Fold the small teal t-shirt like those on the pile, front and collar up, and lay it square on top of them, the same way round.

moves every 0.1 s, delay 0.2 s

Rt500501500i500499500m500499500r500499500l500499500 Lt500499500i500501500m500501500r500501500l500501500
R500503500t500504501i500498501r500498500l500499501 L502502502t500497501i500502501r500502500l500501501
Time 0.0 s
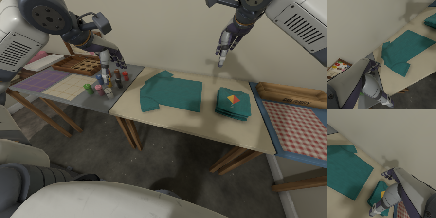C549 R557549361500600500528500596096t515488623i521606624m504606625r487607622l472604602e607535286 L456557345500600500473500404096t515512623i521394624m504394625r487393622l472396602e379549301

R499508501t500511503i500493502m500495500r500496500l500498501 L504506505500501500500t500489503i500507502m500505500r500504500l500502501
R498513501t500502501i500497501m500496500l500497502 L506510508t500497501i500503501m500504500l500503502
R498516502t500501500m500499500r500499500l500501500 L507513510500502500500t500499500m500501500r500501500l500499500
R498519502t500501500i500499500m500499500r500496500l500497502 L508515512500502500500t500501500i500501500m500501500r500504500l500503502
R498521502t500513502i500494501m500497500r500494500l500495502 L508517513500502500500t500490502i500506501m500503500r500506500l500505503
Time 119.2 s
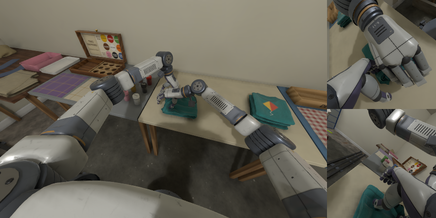C549 R502620364464593509410463523060t515510624i521584625m504584625r487585621l472587609e589590291 L508619388466594508409466522075t515498625i521408626m504408625r487408622l473407608e448570335

R490500502 L489501503
R490500502 L489501503
R490501502 L489501502
R490501502 L489501502
R491500503 L489500503
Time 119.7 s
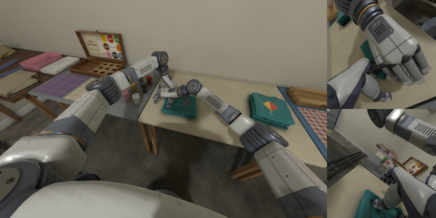C549 R497620366464593509410463523060t515510624i521584625m504584625r487585621l472587609e585590293 L503620389466594508409465522075t515498625i521408626m504408625r487407622l473407608e444571335

R491500502 L490500503
R492500502 L492500502
R493500501 L493500502
R494498501 L494498502
R494497501 L494496501
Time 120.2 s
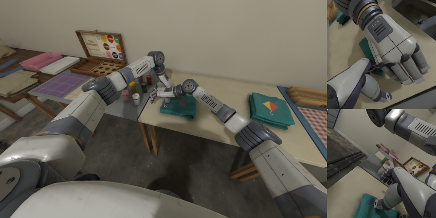C549 R492620367464593509410463523060t515509624i521584625m504584625r487585621l472587609e581590294 L498620391466594508409466522075t515498625i521408626m504408625r487407622l473407608e440571335

R495495501 L495494501
R495493501 L495493501
R496492500 L496492501
R496492500 L496492501
R496491500 L497492501
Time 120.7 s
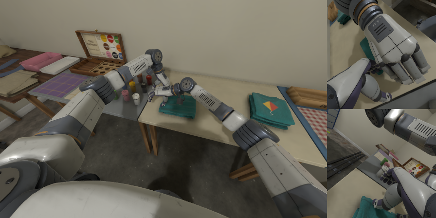C549 R490618367464593509410463523060t515509624i521584625m504584625r487585621l472587609e579589295 L495618391466594508409465522075t515498625i521408626m504408625r487407622l473407608e439570335

R497491501 L497492500
R498492501 L498492500
R498493500 L498493500
R498495500 L498494501
hold
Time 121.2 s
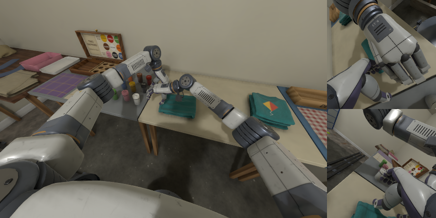C549 R488614367464593509410463523060t515509624i521584625m504584625r487585621l472587609e578587297 L493614392466594508409465522075t515498625i521408626m504408625r487407622l473407608e437568335

hold
hold
R503498498499501500500 L500500500t500499500r500501500l500499500
R505496495498503500500e512494499 L500498500499499500500t500495500i500502500m500502500
R508494494498505499500e516493498 L499497500498498499500t500501500i500499500m501500500
R508494493498505498500 L499497500498498499500t500496500i500502500m500502500r500501500l500501500
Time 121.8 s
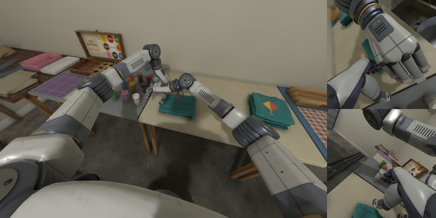C549 R488613367464593509410463523060t515509624i521584625m504584625r487585621l472587609e578586297 L493612392466594508409465522075t515498625i521408626m504408625r487408622l473407608e437568335

R509494493497506498500 L498497500498498500500t500501500i500501500m500501500
R509493492497506499500 L499496501498498500500i500499500m499500500r500501500
R510492491497507499500 L499495501497497499500t500501500i500501500m500501500r500501500
R510492491497508498500 L499495500497497499500i500499500m500501500r500502500l500501501
R511492491496508498500 L498495500497497500500t500494500i500503500m500502500
